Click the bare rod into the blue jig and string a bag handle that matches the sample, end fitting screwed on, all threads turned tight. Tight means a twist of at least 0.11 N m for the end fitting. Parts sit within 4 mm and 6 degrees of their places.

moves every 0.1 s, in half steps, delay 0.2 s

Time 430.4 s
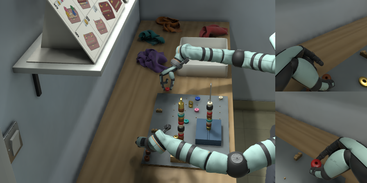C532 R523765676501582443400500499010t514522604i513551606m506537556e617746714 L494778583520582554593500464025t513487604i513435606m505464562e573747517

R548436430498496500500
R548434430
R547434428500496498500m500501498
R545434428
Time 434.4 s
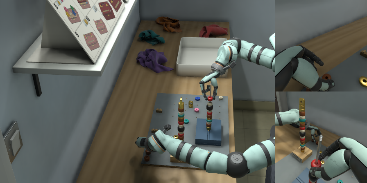C532 R561742612504582443400500492011t514521604i513551606m506538553e607730706 L494778583520582554593500464025t513487604i513435606m505464562e573747517

hold
Rt500512497
Rt500508499i501496499
Rt499496502i499512502m500499502
Rt499481502i499523502m500498504
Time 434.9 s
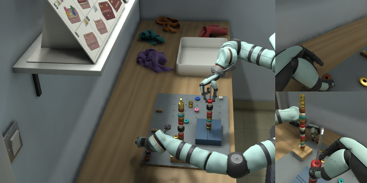C532 R561743612504582443400500492011t514521604i513551606m506538553e607730706 L494778583520582554593500464025t513487604i513435606m505464562e573747517

Rt500474500i499533499m500499507
Rt500473497i500522498m500500505
Ri501517496m499500505
Rm499500504
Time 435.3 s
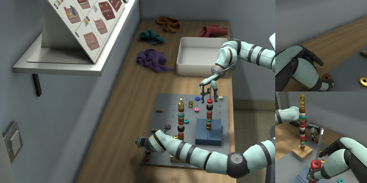C532 R561743612504582443400500493035t513507607i512572608m506536557e607730706 L494778583520582554593500464025t513487604i513435606m505464562e573747517

hold
hold
R497498519502500502500t500505501i500494500 L504510499500498500500t500495500i500505500
R489500539506502501500t500509500i500488494 L504524499
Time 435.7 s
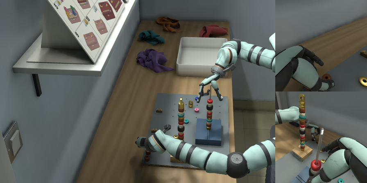C532 R561743612504582443400500493059t513490603i513587604m505536562e607730706 L494778583520582554593500464025t513487604i513435606m505464562e573747517

R471512552510504500500t500512495i500488492 L504530501t500495500i500505500
R456524557516506501500t500513489i500489487 L504528501498500500500t500496500i500506500
R448532559518506501500t500511487i501490491 L502516500t500496500i500506500
R446534559519506503500t500510490i500496494 L502502500t500496500i500506500
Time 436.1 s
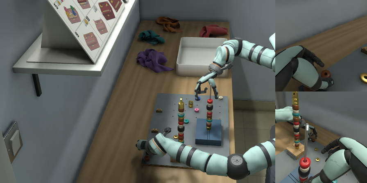C532 R558744619503584446400500494045t513499604i513575601m505536563e610730709 L495783583520582554594500465019t513483604i513439606m505464562e574749517

R448534561519506503500t500504495i500497498 Lt500496500i500506500
R452530558519506503500t500503498i500498499 Lt500496500i500506500
R460524546515506501500t500502500i500499500 Lt500499500i500503499
R471518532511504502500t500504499i500497499m500500498 L504492499t500495499i501506498m500500499
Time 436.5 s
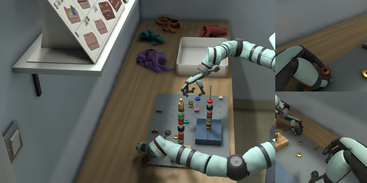C532 R546752633501591458400500498028t513511591i513567591m505536563e611732711 L494786583520582554594500465012t513479605i513445606m505464562e574750518

R485508517506502501500t500501500i500499500m501500500 L504474499502500498500t500490497i501509496m500500497
Rt500502500i500497500m500500499 L504450501501502496500t500488497i501510497
Rt500499500i500501501m500500501 L507424503501506494500t501488497i501510497m500500497
R504496499 L509406504500508492500m500500497
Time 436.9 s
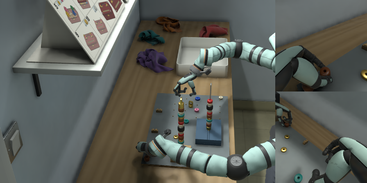C532 R538757641500594466400500501024t513514590i513565591m505536562e611733711 L495782583521581554594499465009t513478604i513448605m505463561e573748517

L514398508500510490500i502511497
L518396511502510489500m500500497
L525400514502508491500e492444520
L534402516501508494500
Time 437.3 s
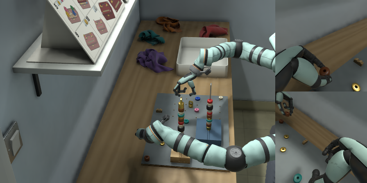C532 R539757641499594466400499501025t513514590i513565592m505536562e611733711 L496765584528580553591494460009t513477604i513448605m505463558e571740520

L542404518501508494500m500500498
L547410522501508494500
L554414524501506496500
L560418525502506498500m500499498
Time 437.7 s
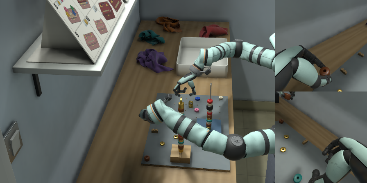C532 R539757641499594466400499501025t513513590i513566592m505536562e611733711 L504742588537577552588489454009t513477604i513448605m505463555e571726520

L566424524
L570428527502504498500
L577434530502502500500
L581442531500502502500
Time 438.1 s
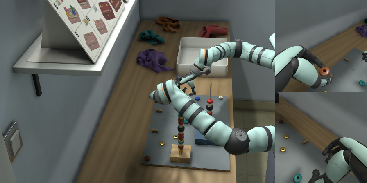C532 R539757641499594466400499501025t513513590i513566592m505536562e611733711 L515727593539577551586488451009t513477604i513448605m505462553e572721517

L584450533501502504500
L588456532501500504500
L592466533501498504500
L596478535499496506500
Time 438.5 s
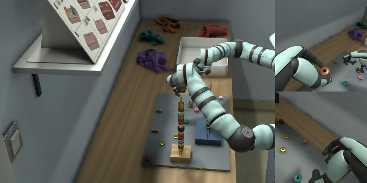C532 R539757641499594466400499501025t513513590i513566592m505536562e611733711 L534714601538577551586490450009t513477604i513448605m505462553e575713512

L596494535498494511500
L591508531498494513500
L570522523500494510500
L543530514499494506500
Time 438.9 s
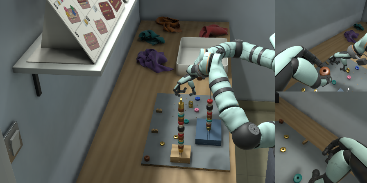C532 R539757641499594466400499501025t513513590i513566592m505536562e611733711 L552711607532580551588495454009t513477604i513448605m505462553e577709510

L519520504e501502496
L506506501500500502500e502498498
Lt503489497e498502502
hold
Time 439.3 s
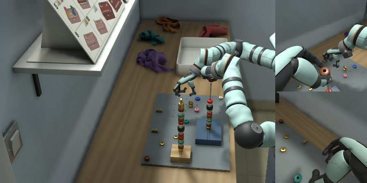C532 R539757641499594466400500501025t513513590i513566592m505536562e611733710 L562716611525582552591499458009t513477604i513448605m505462553e579707509

hold
L504506499
L504516499
L502520500
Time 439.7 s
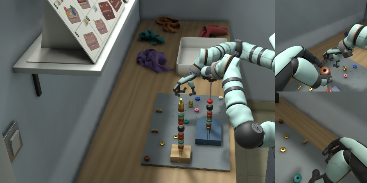C532 R538757641499594466400499501025t513513590i513566592m505536562e611733711 L562716611524582552590500457009t514477604i513448606m505462553e579707509

L502520498
L502520498
L502524500
L502544500
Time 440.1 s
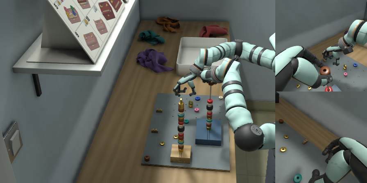C532 R539757641499594466400499501025t513513590i513566592m505536562e611734711 L562721611524582552590500457009t514477604i513448606m505462553e578710507

L502564500
L502566498t500490497
L504554499
L504530499
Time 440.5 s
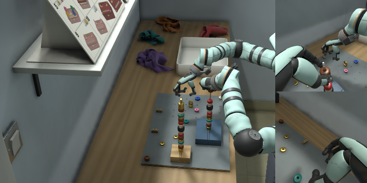C532 R539757641499594466400499501025t513513590i513566592m505536562e611734711 L562733611524582552590500457009t514477604i513448606m505462553e578717506

hold
L502498500
hold
hold
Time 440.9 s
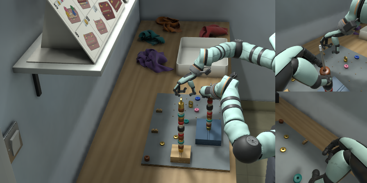C532 R539757641499594466400499501025t513513590i513566592m505536562e611733711 L562739611524582552590500457009t514477604i513448606m505462553e577719505

hold
Lt500495499i500506498
Lt500499500i500501500
Lt500501500i500499500
Lt500502500i500498500
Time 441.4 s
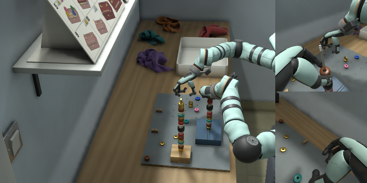C532 R539757641499594466400499501025t513513590i513566592m505536562e611734711 L562739611525582552590500457010t514477604i513448606m505462553e577719505

Lt500502500i500498500
Lt500503500i500497500
Lt500508500i500490500m500501504
Lt500510500i500488499m500501506
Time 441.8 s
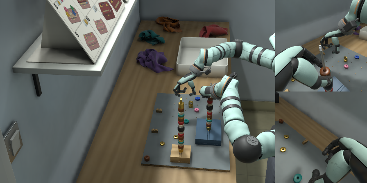C532 R539757641499594466400499501025t513513590i513566592m505536562e611734711 L562739611525582552590500457013t514480604i513445606m505462553e577719505

Lt500507500m500501507
Lt499503500i500495500m500500505
Lm500500504
hold
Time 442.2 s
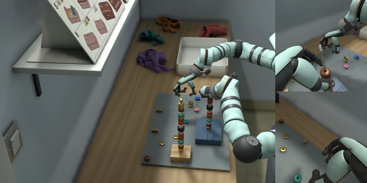C532 R539757641499594466400499501025t513513590i513566592m505536562e611734711 L562739611524582552590500457026t513488604i513435605m505464558e577719505

L498496488
L488494468
R494500489 L477494445498498502500
R482508469502496502500 L471500422497496507500
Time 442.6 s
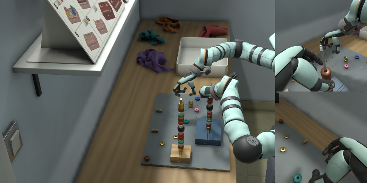C532 R539757641499594466400499501025t513513590i513566592m505536562e611734711 L561738609524582552590500457028t513488604i513433606m505464562e579719502

R466520448504494501500 L470510408495494507500
R454530429504492499500 L472516406495494505500
R448536420504490499500 L474520407494494503500
R448540418504490501500 L476520407494494503500
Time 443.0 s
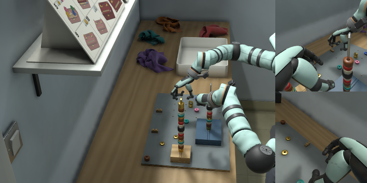C532 R533761633500595468400500497025t513513590i513566592m505536562e603737701 L555740592519584551592503460028t513488604i513433606m505464562e590720488

R448538418505492503500 L475520409492494501500
R449536416505492503500 L467520415492492500500
R449536416505492503500 L461518436489492498500
R451538416505492503500 L457516465489492498500
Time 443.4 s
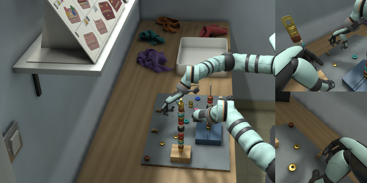C532 R522768617503596471400501491025t513513590i513566592m505536562e594740687 L549745574516586549593503464028t513488604i513433606m505464562e600719479

R460542430503494504500 L465512488491494498500
R473544456503496504500
R488534480 L500496502
R499514494
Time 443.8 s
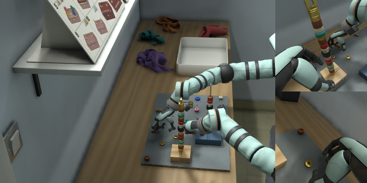C532 R512778600505596474401501485025t513513590i513566592m505536563e588743665 L540749564516589544595499469028t513488604i513433606m505464562e601720479

hold
hold
hold
hold
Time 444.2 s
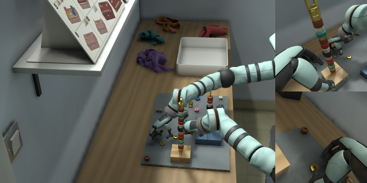C532 R510783597504597475401500484025t513513590i513566592m505536562e588745661 L540749564515589543595499469028t513488604i513433606m505464562e600720479

hold
L503496504
hold
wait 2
R504510501t501504500i501495500
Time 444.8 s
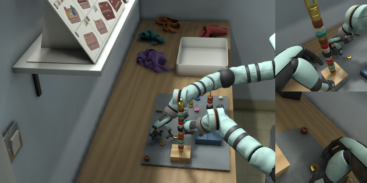C532 R510783597504597475401500484025t513513590i513566592m505536562e588745661 L540749564515589543595499469028t513488604i513433606m505464562e600720479

R504524501
R504528501498500500500i500495500
R504524501i500495500
R505514503t500502500i500495500
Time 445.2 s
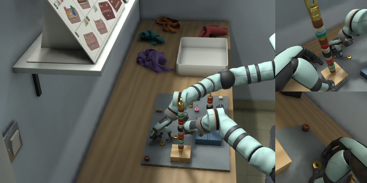C532 R510787597504597474401500484020t514517590i514561592m505536562e589747660 L540749564515589543595499469028t513488604i513433606m505464562e600720479

Ri501495500
Rt500503500i500495500
R504496501t501504500i501495500
Ri501495500
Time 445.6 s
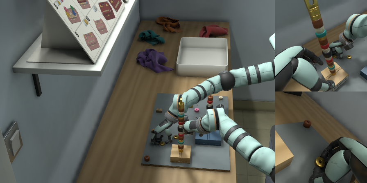C532 R510790597504597474401500484015t514519590i514556592m505536562e589749661 L540749564515589543595499469028t513488604i513433606m505464562e600720479

Rt501504500i501495500
Rt500504500i500499500
Rt500501500i500498499
Rt500503498i501496497m500500498
R504494501i501495497m500500497
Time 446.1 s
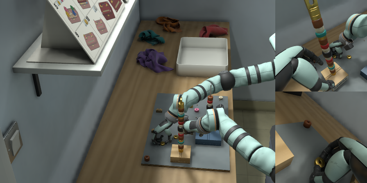C532 R510789597504597474401500484009t515522591i515552592m505536562e589749661 L540749564515589543595499469028t513488604i513433606m505464562e600720479

R507474503t500504498i501494497
R509450506500500498500m500500497
R518426511501500496500i501494498m500500497
R528408517
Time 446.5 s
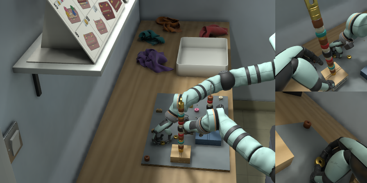C532 R511786597504597474401500484008t515524590i515552592m505536560e588746662 L540749564515589543595499469028t513488604i513433606m505464562e600720479

R536402516502502498500m500500497e500450531
R542402516501502496500
R545404514501502496500
R547406511501502496500i500494497m500500498
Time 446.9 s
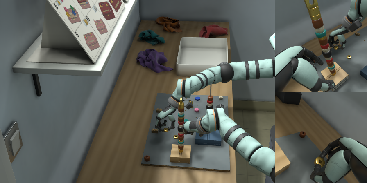C532 R516767600505597475401502485008t515524590i516552592m505536556e588736669 L540749564515589543595499469028t513488604i513433606m505464562e600720479

R551406511501502496500
R554408508
R558410505500502498500m500501499
R562412504500504498500
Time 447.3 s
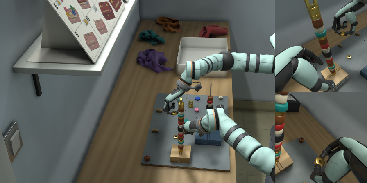C532 R527748602507597476401504487008t515524590i515552592m505536554e590725675 L540749564515589543595499469028t513488604i513433606m505464562e600720479

R567414508
R569418509
R574424512500502500500
R579432518
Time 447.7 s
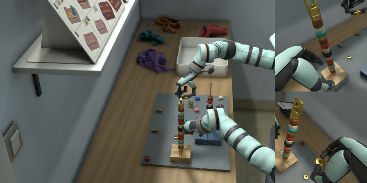C532 R538732603506597475401504489008t515524590i515552592m505537553e592716679 L540749564515589543595499469028t513488604i513433606m505464562e600720479

R581446527498502502500
R580464534499504504500
R561492529498502502500
R536514520498502500500
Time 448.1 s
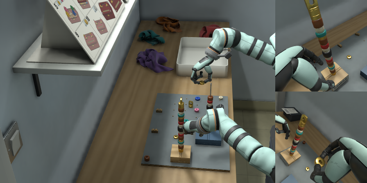C532 R554718607504597475400502491008t515524590i515552592m505537553e598704686 L540749564515589543595499469028t513488604i513433606m505464562e600720479

R516514511
hold
hold
hold
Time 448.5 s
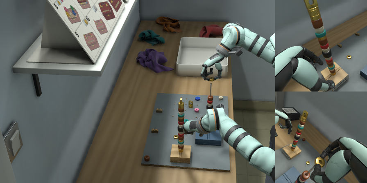C532 R563719612502596474400500492008t515524590i515552592m505537553e603703693 L540749564515589543595499469028t513488604i513433606m505464562e600720479

R500506500
R498516498
R500518498
R502518500
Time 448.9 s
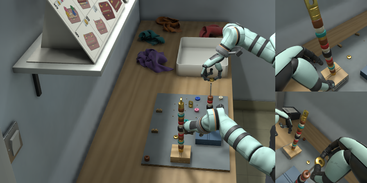C532 R562720611502596474400500492008t515524590i515552592m505537553e602704693 L540749564515589543595499469028t513488604i513433606m505464562e600720479

R502516502496500501500
R503514504492500500500
R503518504482500499500
R503522504473500499500
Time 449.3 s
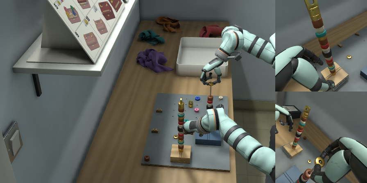C532 R562725611502596472400500492008t515524590i515552592m505537553e602708695 L540749564515589543595499469028t513488604i513433606m505464562e600720479

R501526504469500498500
R503526504469500498500
R503522504473500497500
R502522502479498498500e507554517
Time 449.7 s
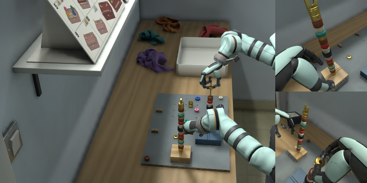C532 R562729611503590456400500492008t515524590i515552592m505537553e603716700 L540749564515589543595499469028t513488604i513433606m505464562e600720479

R502528502e504546509
R502532502e501536504
R502520500
hold
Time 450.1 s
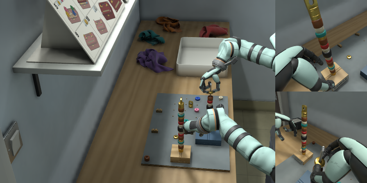C532 R562736611505582443400500492008t515524590i515552592m505537553e605728704 L540749564515589543595499469028t513488604i513433606m505464562e600720479

hold
hold
Rt499502500i501495499m500500499
Rt500499505i499503507m500500501
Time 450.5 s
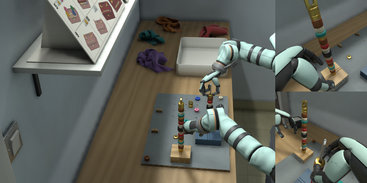C532 R562738611505582443400500492008t515524590i515552592m505537553e605729704 L540749564515589543595499469028t513488604i513433606m505464562e600720479

Rt500485513i497519514m500499504
Rt496474513i497531511m500500505
Rt500470508i500530505m500500505
Rt500480501i501518499m500500505
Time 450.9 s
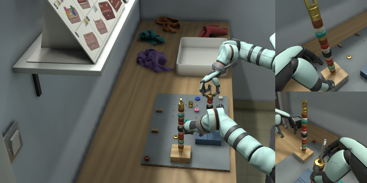C532 R562738611505582443400500492014t515521596i513557600m505537554e605729704 L540749564515589543595499469028t513488604i513433606m505464562e600720479

Rt500489498m500500505
Ri500504499
hold
R503496504t499506501i500495501 L504496501
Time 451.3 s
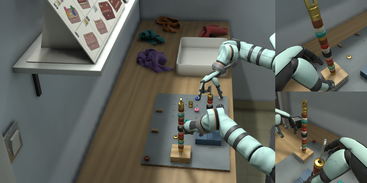C532 R562738611505582443400500492057t514492604i513587605m505537561e605729704 L540749564515589543595499469028t513488604i513433606m505464562e600720479

R502496522t500512501i500489501 L520490506494496501500
R501494547502500502500t500516501i500488501 L537482513488494500500
R504496573505498503500t500513500i500488500 L545474532482490499500
R509504592509496504500t500513500i500487500 L541470553477484498500
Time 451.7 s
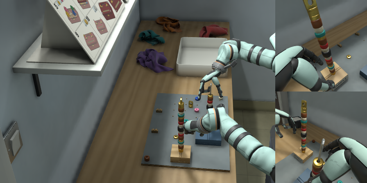C532 R562738614505583444400500492048t513498604i513580605m505537563e608729708 L543748565514590541596498471028t513488604i513433606m505464562e600718479

R514516597511496504500t500507500i500489500 L525470577477486498500
R520528594513494504500t500506500i500495500 L508474594482492499500
R527538589515492503500t500501500 L495482601487496498500
R534544581515494503500t500505500i500496500m500500498 L486490598494500499500
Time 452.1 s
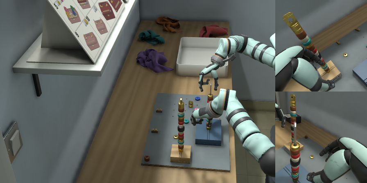C532 R564740633503586449401497489028t513511604i513567605m505537563e624730720 L549743578512595528598493480028t513488604i513433606m505464562e586714493

R541550576513494502500t500502500i500498500m500499500 L482496597498504498500
R542552571510494500500t500503500i500496500e591500531 L480500597502508498500
R544552571506494501500t500499500i500501500m500500501e594486521 L478506596506510497500
R544554571504492499500t500499500i500501500e596458512 L477514594507512497500
